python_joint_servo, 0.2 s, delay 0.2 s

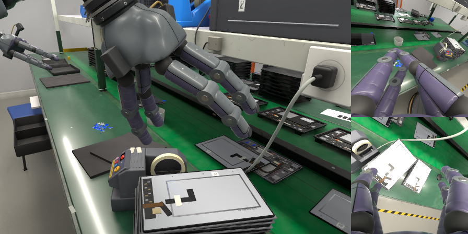R joints 109 16 74 131 -79 -85 -44, 71 -680 1086, 25 -46 -85, -35 -86 37, 151, tips 22 -87 176, 22 87 176, -22 87 176, -22 -87 176. L joints 18 28 -12 105 -93 76 -126, 588 15 1053, 17 -89 -42, -91 -31 27, 0, tips 22 -24 175, 22 -36 190, -22 -11 187, -22 11 187. Torso joints 641. Camera -264 -739 1239, 89 22 -39, 24 -97 1
right.servo_j([1.906, 0.284, 1.292, 2.280, -1.373, -1.479, -0.772])
right.gripper.move(0.151)
right.move_thumb(0.022, -0.087, 0.176)
right.move_index(0.022, 0.087, 0.176)
right.move_middle(-0.022, 0.087, 0.176)
right.move_ring(-0.022, -0.087, 0.176)
left.servo_j([0.318, 0.491, -0.211, 1.830, -1.617, 1.333, -2.206])
left.gripper.move(0.000)
left.move_thumb(0.022, -0.024, 0.175)
left.move_index(0.022, -0.036, 0.190)
left.move_middle(-0.022, -0.011, 0.187)
left.move_ring(-0.022, 0.011, 0.187)
torso.move(0.641)

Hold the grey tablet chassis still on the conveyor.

right.servo_j([1.907, 0.277, 1.267, 2.274, -1.393, -1.493, -0.756])
left.servo_j([0.323, 0.491, -0.211, 1.830, -1.617, 1.335, -2.202])
left.move_thumb(0.022, -0.042, 0.159)
left.move_index(0.022, -0.020, 0.189)
torso.move(0.632)
